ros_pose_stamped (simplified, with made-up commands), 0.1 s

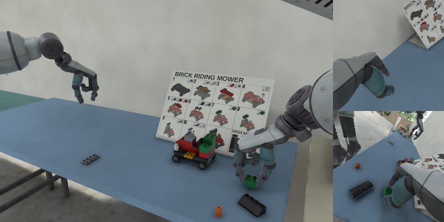R 532 -314 36, 0 0 -100, -5 100 0, 12, tips 21 35 153, 24 81 155, 9 55 81. L 559 403 162, -1 1 -100, -100 10 1, 20, tips 21 -30 153, 23 -86 155, 9 -54 93. Base. Camera -119 -468 447, 79 53 -31, 56 -83 -1
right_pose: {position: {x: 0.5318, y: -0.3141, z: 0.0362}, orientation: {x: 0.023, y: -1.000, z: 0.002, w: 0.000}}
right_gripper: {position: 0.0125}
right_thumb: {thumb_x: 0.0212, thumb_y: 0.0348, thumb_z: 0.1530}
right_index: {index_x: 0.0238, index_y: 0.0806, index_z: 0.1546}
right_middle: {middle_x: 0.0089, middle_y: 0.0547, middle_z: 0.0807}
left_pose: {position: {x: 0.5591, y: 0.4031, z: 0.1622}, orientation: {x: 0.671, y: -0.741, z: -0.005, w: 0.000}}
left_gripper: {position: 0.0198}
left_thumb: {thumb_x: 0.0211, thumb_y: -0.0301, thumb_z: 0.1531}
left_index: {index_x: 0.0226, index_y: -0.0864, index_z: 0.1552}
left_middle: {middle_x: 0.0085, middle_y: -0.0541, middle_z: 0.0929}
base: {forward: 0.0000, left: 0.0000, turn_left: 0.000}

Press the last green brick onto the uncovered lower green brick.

right_pose: {position: {x: 0.5347, y: -0.3074, z: 0.0791}, orientation: {x: 0.023, y: -1.000, z: 0.002, w: 0.001}}
right_gripper: {position: 0.0000}
right_thumb: {thumb_x: 0.0233, thumb_y: 0.0544, thumb_z: 0.1479}
right_index: {index_x: 0.0264, index_y: 0.0619, index_z: 0.1487}
right_middle: {middle_x: 0.0088, middle_y: 0.0546, middle_z: 0.0795}
left_pose: {position: {x: 0.5589, y: 0.4030, z: 0.1624}, orientation: {x: 0.671, y: -0.741, z: -0.005, w: 0.000}}
left_gripper: {position: 0.0199}
left_thumb: {thumb_x: 0.0212, thumb_y: -0.0299, thumb_z: 0.1531}
left_index: {index_x: 0.0225, index_y: -0.0861, index_z: 0.1551}
left_middle: {middle_x: 0.0084, middle_y: -0.0542, middle_z: 0.0926}
base: {forward: 0.0002, left: 0.0000, turn_left: 0.000}
